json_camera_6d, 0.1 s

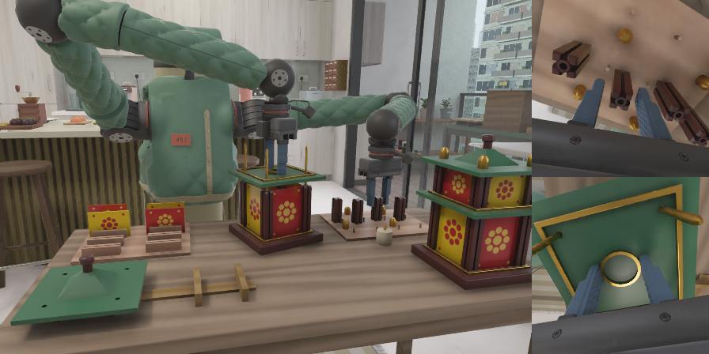R 23 -22 911, 0 98 22, 49 19 -85, 46. L 309 66 1043, -1 98 22, -91 9 -40, 39. Camera 1115, 1 -98 -22
{"right": {"position": [0.023, -0.022, 0.911], "rotation": [0.873, -0.107, 0.476, 0.487, 0.194, -0.851], "gripper": 0.046}, "left": {"position": [0.309, 0.066, 1.043], "rotation": [0.414, 0.202, -0.888, -0.910, 0.086, -0.405], "gripper": 0.039}}

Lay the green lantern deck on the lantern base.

{"right": {"position": [0.023, -0.008, 0.915], "rotation": [0.873, -0.107, 0.475, 0.487, 0.194, -0.852], "gripper": 0.036}, "left": {"position": [0.308, 0.066, 1.043], "rotation": [0.413, 0.201, -0.888, -0.910, 0.086, -0.405], "gripper": 0.039}}
